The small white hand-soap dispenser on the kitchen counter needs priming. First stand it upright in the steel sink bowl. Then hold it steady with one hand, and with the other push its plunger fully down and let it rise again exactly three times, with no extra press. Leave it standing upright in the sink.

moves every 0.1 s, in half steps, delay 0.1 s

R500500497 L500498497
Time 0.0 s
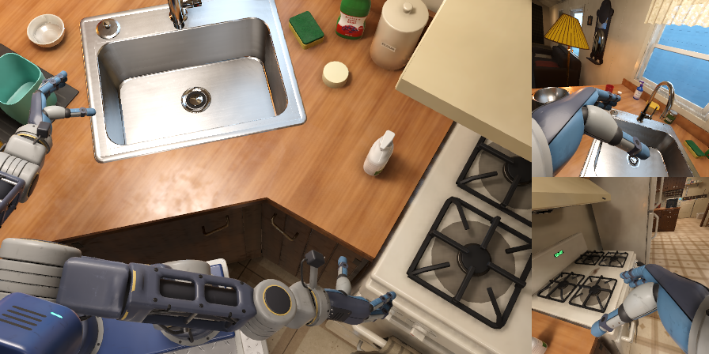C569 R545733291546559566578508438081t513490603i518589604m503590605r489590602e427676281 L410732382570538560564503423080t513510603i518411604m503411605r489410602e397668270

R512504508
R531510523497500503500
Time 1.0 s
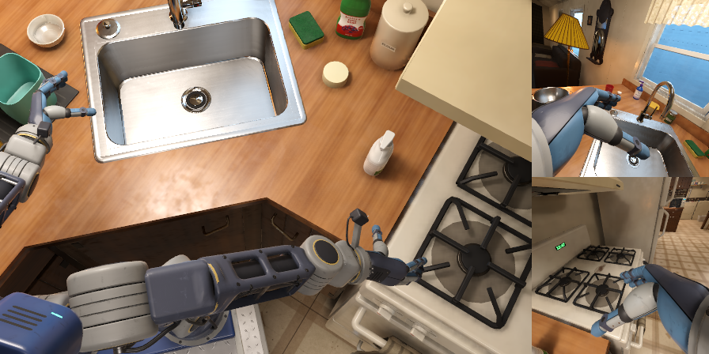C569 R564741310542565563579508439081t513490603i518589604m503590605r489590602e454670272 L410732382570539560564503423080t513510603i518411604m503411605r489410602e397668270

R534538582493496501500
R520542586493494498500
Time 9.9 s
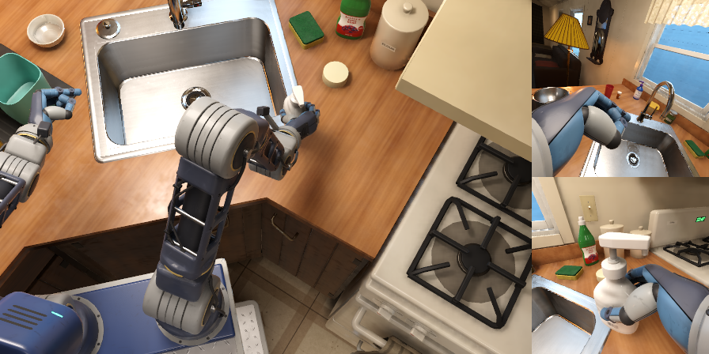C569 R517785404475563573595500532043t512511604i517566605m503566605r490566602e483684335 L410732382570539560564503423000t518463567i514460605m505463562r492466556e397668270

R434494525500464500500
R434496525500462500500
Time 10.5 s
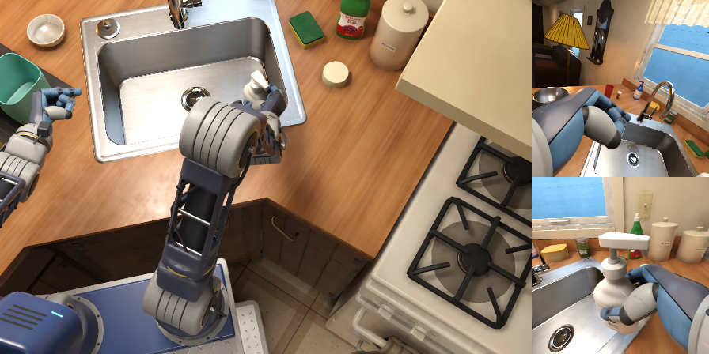C569 R493785413447563557573500568043t512511604i517566605m503566605r490566602e484685337 L410732382570539560564503423000t518463567i514460605m505463562r492466556e397668270

R423496527500464500500
R420496530500464500500
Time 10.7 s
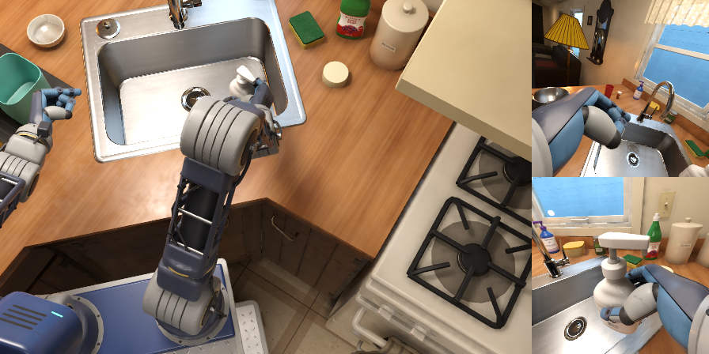C569 R487785416442563551566500575043t512511604i517566605m503566605r490566602e484685337 L410732382570539560564503423000t518463567i514460605m505463562r492466556e397668270

R417494533500462500500
R415496534500462500500 L500496500497498508500
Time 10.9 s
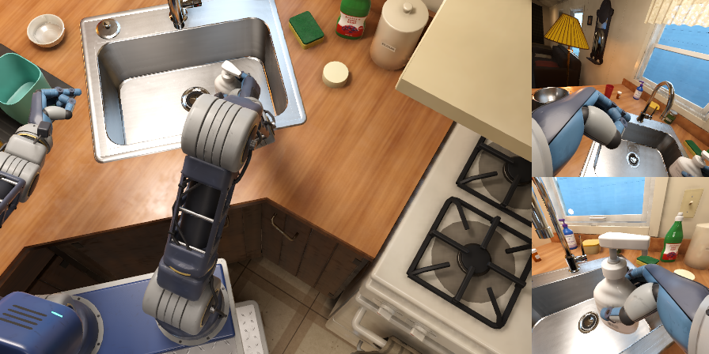C569 R476785420434563540552500585043t512511604i517566605m503566605r490566602e484687340 L410732382570539560564503423000t518463567i514460605m505463562r492466556e397668270

R413496534501464502500e488518529 L502494506493498517500
R408494535501464502500 L504494510493498525500
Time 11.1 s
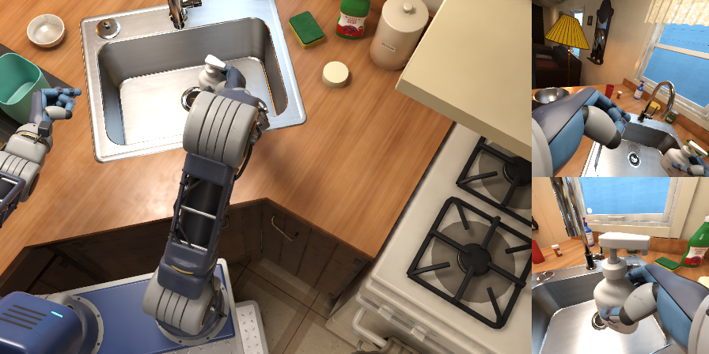C569 R466785424429563530539500592043t512511604i517566605m503566605r490566602e483689343 L410732383568542560564505424000t518463567i514460605m505463562r492466556e397668269

R404494536500464500500 L502498514489496530500
R404496536500466500500 L504502517489498533500
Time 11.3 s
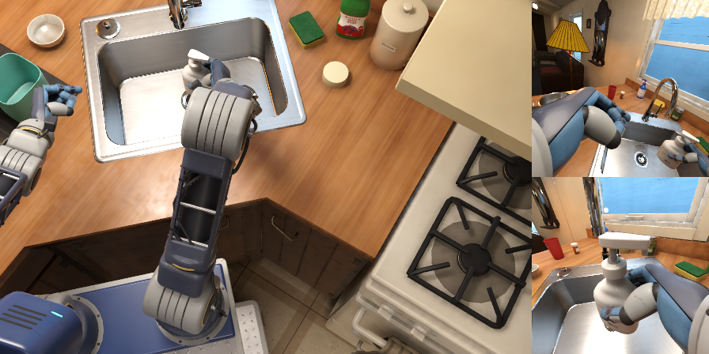C569 R456784428425563520526500597043t512511604i517566605m503566605r490566602e482692347 L410732384563551559564509424000t518463567i514460605m505463562r492466556e398668269

R401496536500466500500 L506508522491500535500
R402498537502466499500 L504518526492502533500
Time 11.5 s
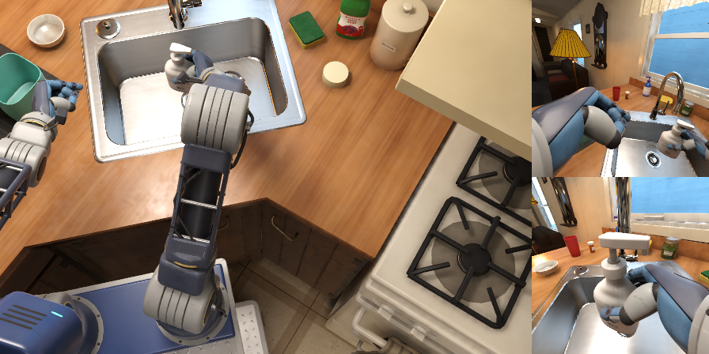C569 R448785430423563513516500599043t512511604i517566605m503566605r490566602e481693349 L410732386557559558564513424000t518463567i514460605m505463562r492466556e399668269

R402502537502468499500t503537488i500480495 L504530529493506535500
R403510535500468500500 L503546534495510534500
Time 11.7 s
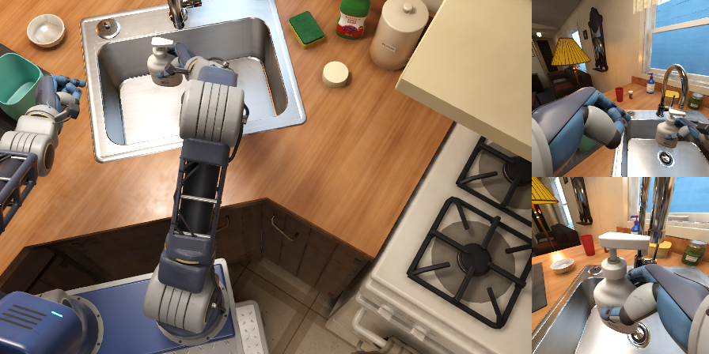C569 R434785436423563500500500600043t512511604i517566605m503566605r490566602e477699356 L411736390548569555560520423000t518463567i514460605m505463562r492466556e401668276

R407522533501470502500 L502558538499514533500
R423546527501474502500 L500574543504518529500
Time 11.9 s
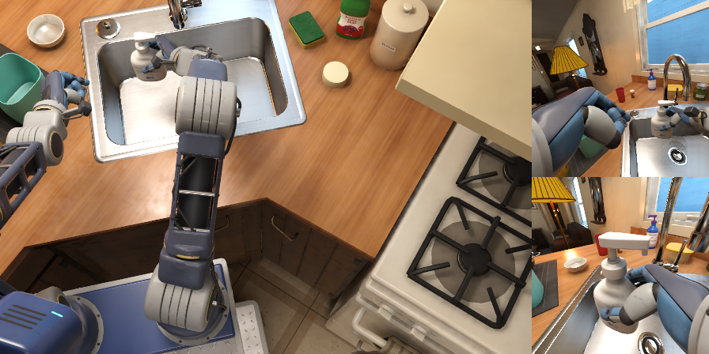C569 R426786438423563493491500600043t512511604i518565605m503566605r490566602e476702358 L411740393542574552556524421000t518463567i514460605m505463562r492466556e399668280

R443568520500482500500 L500584545505520524500
R471586509500490500500 L500588545506522522500e436536615
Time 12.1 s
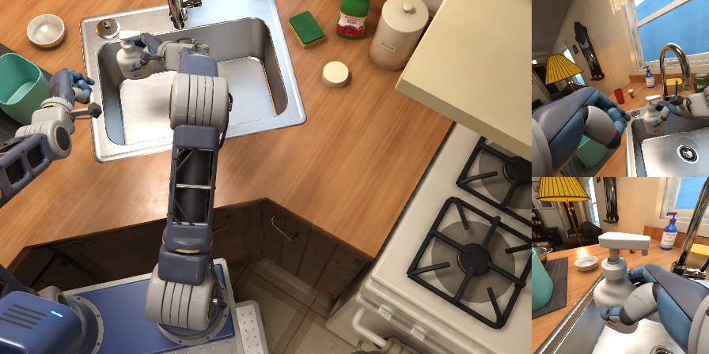C569 R417791442424563485481500598043t512511604i518565605m503566605r490566602e472709364 L411748398537578550547531417000t518463567i514460605m505463562r492466556e394669290

R491596502 L501588544506522522500e437546613
R502602499 L500588545506522522500e447554610
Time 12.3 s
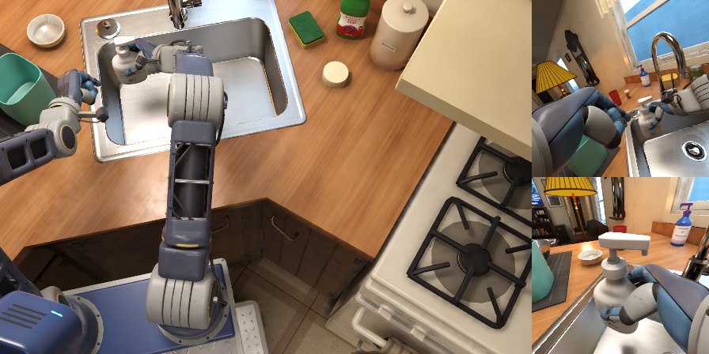C569 R413801443425563482476500597043t512511604i518565605m503566605r490566602e470718369 L411758403535580549538536415000t518463567i514460605m505463562r492466556e388673303

R502602499 L503586546507520523500
R503602497t504537488 L504586547508518525500
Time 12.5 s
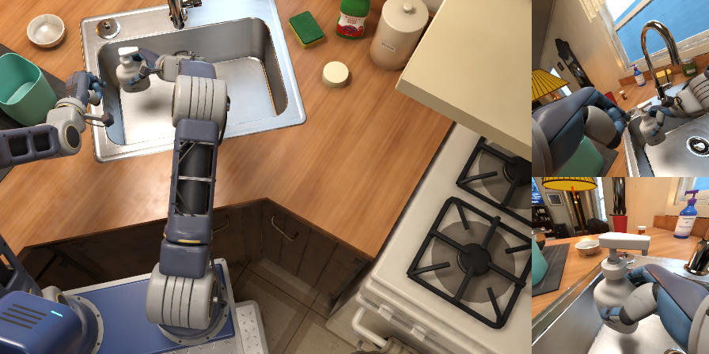C569 R413815443425563482476500597043t512511604i518565605m503566605r490566602e471731374 L410770410531582548525541412000t518463567i514460605m505463562r492466556e380682320

R502598496 L505586549508516527500
R500588497 L507584550509512529500
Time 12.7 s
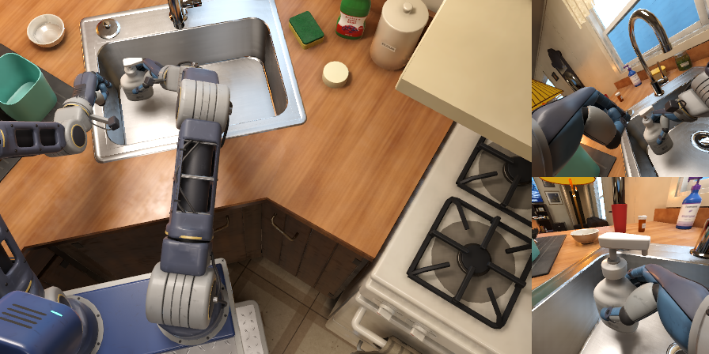C569 R414826443425563482476500597043t512511604i518565605m503566605r490566602e471740377 L411780415526583548515546413000t518463567i514460605m505463562r492466556e379689330

R500574497 L508582552508508530500
R502550499 L509580556508508530500
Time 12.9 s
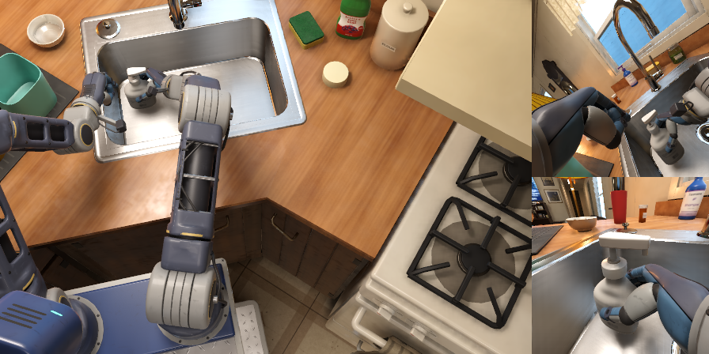C569 R413834443424563482476500597043t512511604i518566605m503566605r490566602e471744378 L411787420521584550508549413000t518463567i514460605m505463562r492466556e380693335

R502530499 L510576560508506527500
R500518500 L509570562506504522500
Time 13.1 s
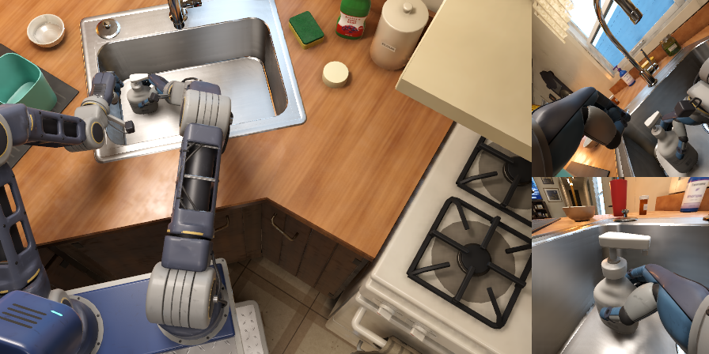C569 R414840443424563482476500597043t512511604i518566605m503566605r490566602e471749378 L412796426513585552499552415000t518463567i514460605m505463562r492466556e383701343

R499512498 L509560562505502514500
R500504497 L505542554502502509500
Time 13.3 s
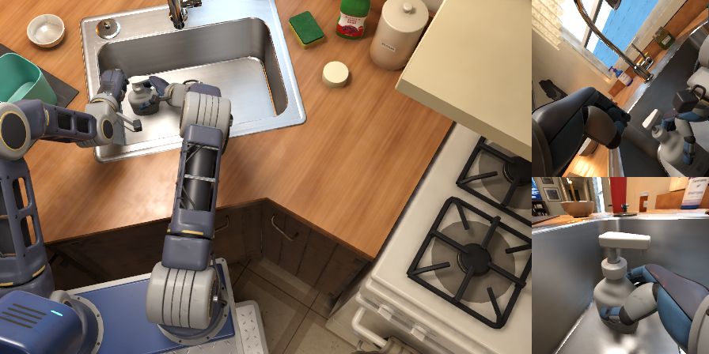C569 R413843443425563482476500597043t513511604i518566605m503566605r490566602e470752379 L413806435505584554492554416000t518463567i514460605m505463562r492466556e387713352

L503526540501500504500
L501512520501500502500
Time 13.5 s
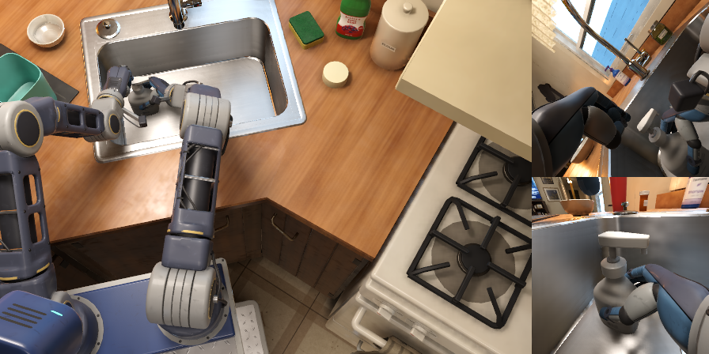C569 R414844443424563482476499597043t513511604i518566605m504566605r490566602e471752379 L414810441503584554490554417000t518463567i514460605m505463562r492466556e388718355

hold
hold
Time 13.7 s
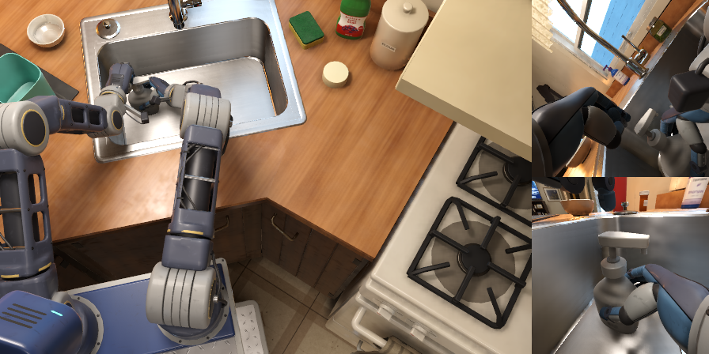C569 R414844443424563482476499597043t513511604i518566605m504566605r490566602e471752379 L414812442503584555490555417000t518463567i514460605m505463562r492466556e388719355

hold
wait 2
L500494497
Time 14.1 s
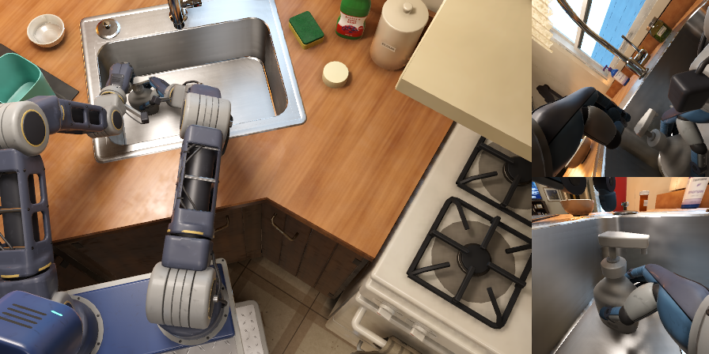C569 R414844443424563482476499597043t513511604i518566605m504566605r490566602e471752379 L414812442503584555490555417000t518463567i514460605m505463562r492466556e388719355

hold
L500496497
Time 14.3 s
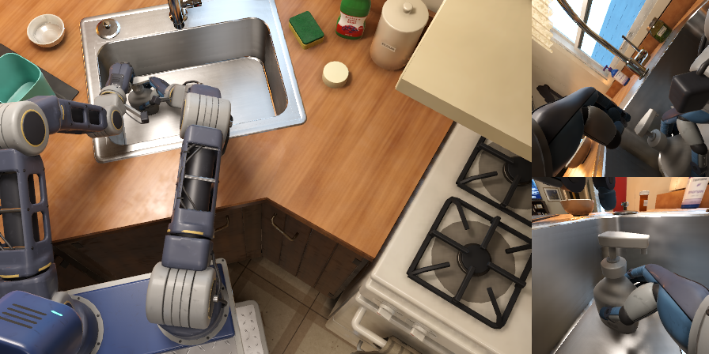C569 R414844443425563482476499597043t513511604i518566605m504566605r490566602e471752379 L414811442503584555490555417000t518463567i514460605m505463562r492466556e388718355

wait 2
L500514500
L501532502
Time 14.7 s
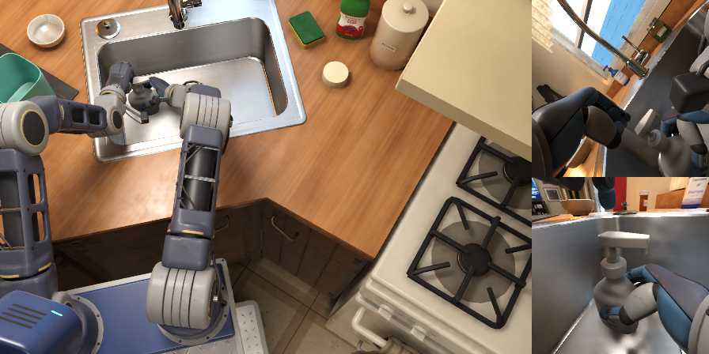C569 R414844443425563482476499597043t513511604i518566605m504566605r490566602e471752379 L414811442503584555490555417000t518463567i514460605m505463562r492466556e388718355

L502542499
L502542496
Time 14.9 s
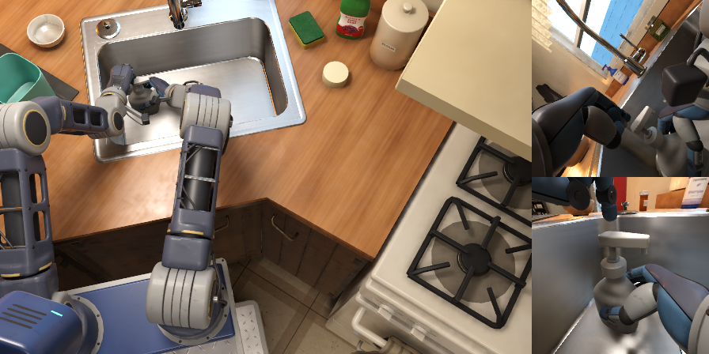C569 R414844443425563482476499597043t513511604i518566605m504566605r490566602e471753379 L414815442503584554490554417000t518463567i514460605m505463562r492466556e388721357

L502540493
L501538492
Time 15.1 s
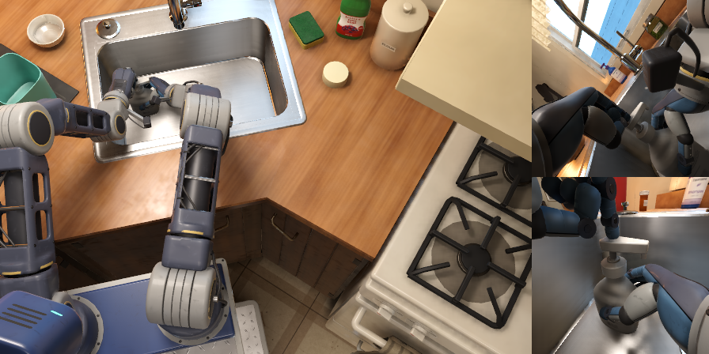C569 R414844443425563482476500597043t513511604i518566605m504566605r490566602e471753379 L414819442503583555490555417000t518463567i514458605m505463562r492466556e388726359

L499530493
Li501503499
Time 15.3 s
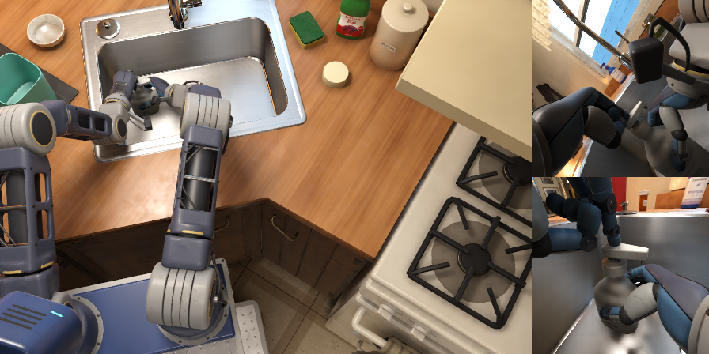C569 R414844443424563482477500597042t514512604i518567605m504567605r490566602e470753379 L414821442503583556490556418000t518463567i513454606m505463562r492466556e388727359

Rt501535489 Li501508498
Li502510497
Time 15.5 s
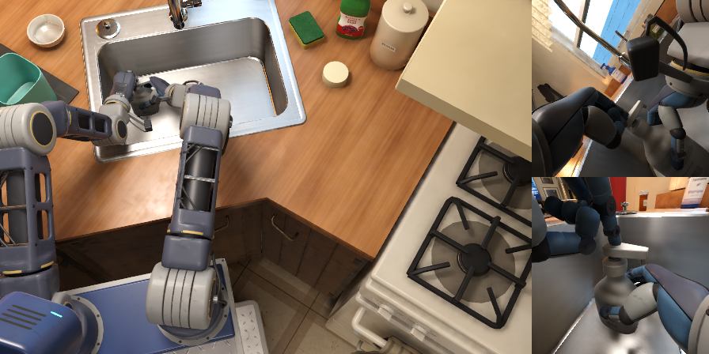C569 R414844444424563482477500597042t514512604i518567605m504567605r490566602e470753379 L414821442503582557490557418000t518463567i513452607m505463562r492466556e388727359

L499520496i502512497
L500504497i502513496
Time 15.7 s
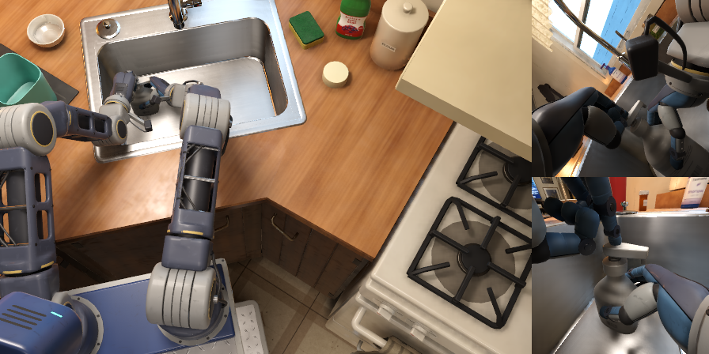C569 R414844444425563482476500597043t514512604i518567605m504567605r490566602e470753379 L414821442503582557490557418000t518463567i513452607m505463562r492466556e388727359

L500486500i502513496
L501470502e495474488
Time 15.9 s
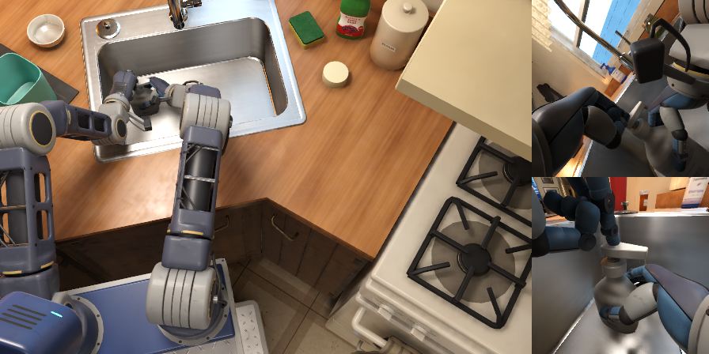C569 R414844443425563482476500597043t514511604i518566605m504567605r490566602e470753379 L414819442503583556490556418000t518463567i514460605m505463562r492466556e388725358

L500464500
L502474499i501505498
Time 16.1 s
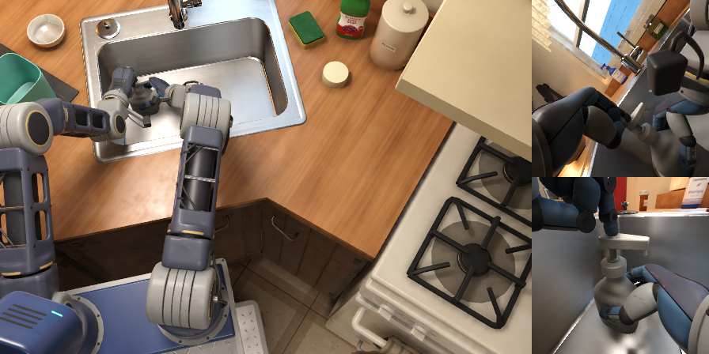C569 R414844443425563482476499597043t514511604i518566605m504567605r490566602e471753379 L414815442503584555490555417000t518463567i515463603m505463562r492466556e388722357

L500490497i500501499
L499516496i500499501
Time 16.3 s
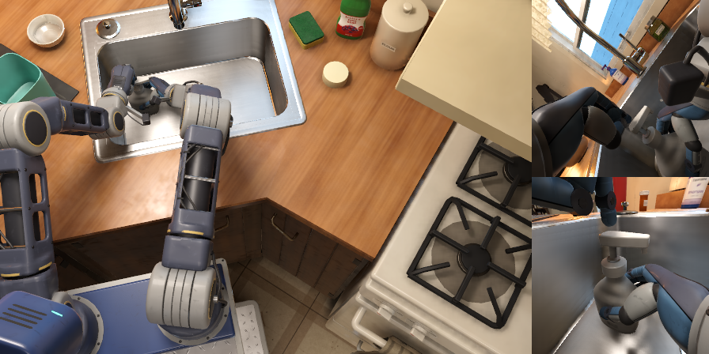C569 R414844443425563482476499597043t514511604i518566605m504567605r490566602e471753379 L414814443503584555490555417000t518463567i515465603m505463562r492466556e388721356

L499534493i499495502
L499544490i499497501
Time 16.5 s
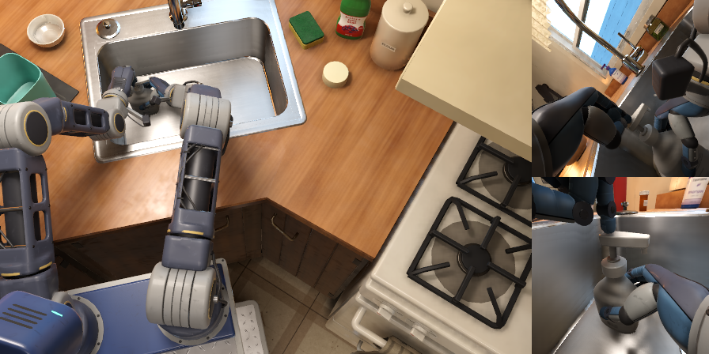C569 R414844443425563482476499597043t514511604i518566605m504567605r490566602e471752379 L414818442503584555490555417000t518463567i515463604m505463562r492466556e388724358

L499544490
L499536493i500499500
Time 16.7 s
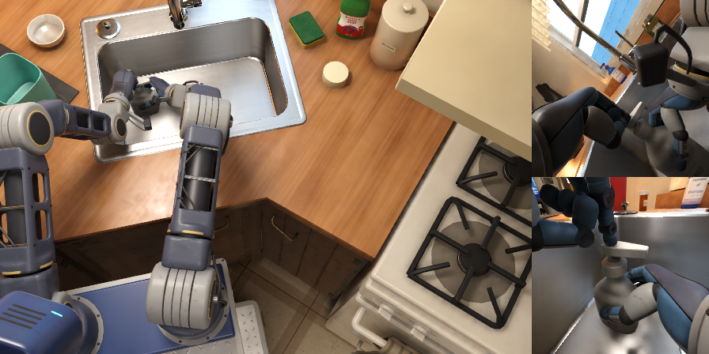C569 R414844443425563482477500597043t514512604i518567605m504567605r490566602e470753379 L414820442503583556490556418000t518463567i514458605m505463562r492466556e388726359

Li500501500
hold
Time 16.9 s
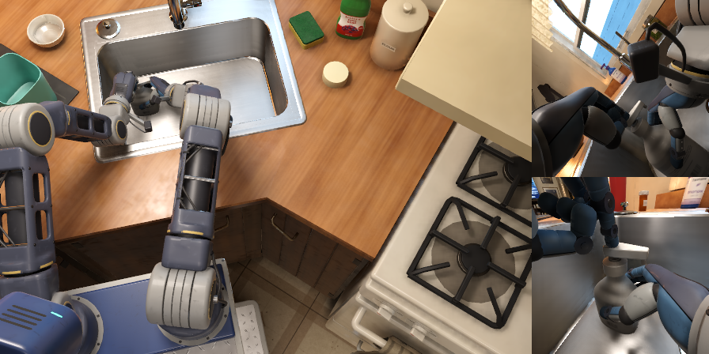C569 R414843444424563482477500597043t514512604i518567605m503567605r490566602e470753379 L414820441503582557490557418000t518463567i514455606m505463562r492466556e388726359

Li501508498
Rt499535489i499478495 L499522498i501508498
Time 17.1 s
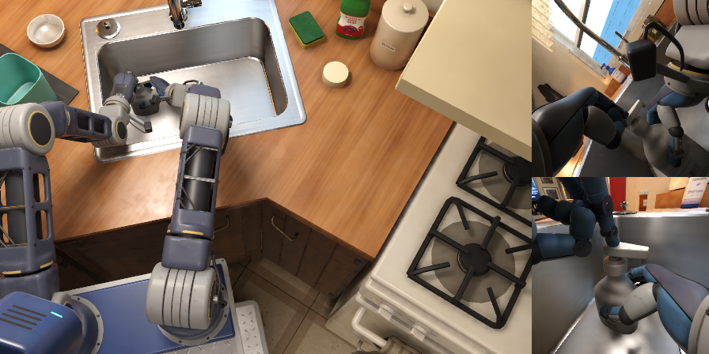C569 R414844444424563482477500597043t514512604i518567605m503567606r490566602e470753379 L414821441503582557490557418000t518463567i513453606m505463562r492466556e388727359

L500506500i501509497
L500488503
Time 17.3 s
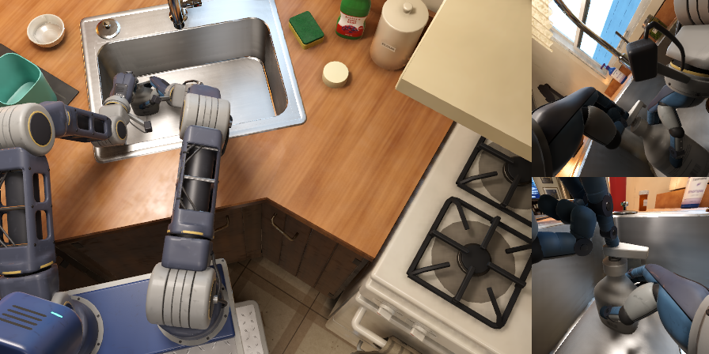C569 R414844443425563482476500597043t514512604i517567605m503567605r490566602e470753379 L414820441503583556490556418000t518463567i514456606m505463562r492466556e388726358

L500470506
L501464504i501505498
